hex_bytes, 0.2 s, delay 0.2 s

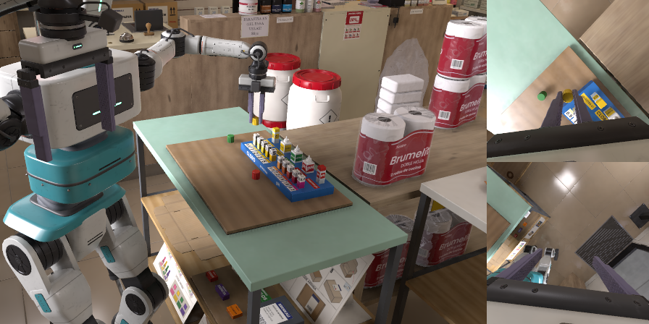R -259 330 720, 0 100 0, -49 0 -87, 128. L 69 681 1689, 1 100 0, 98 -1 -19, 25. Base. Camera 788, 1 45 89, 100 -3 0

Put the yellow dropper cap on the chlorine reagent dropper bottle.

8008008008008008000005EC9427CD7F67FD3FCDDF800800800
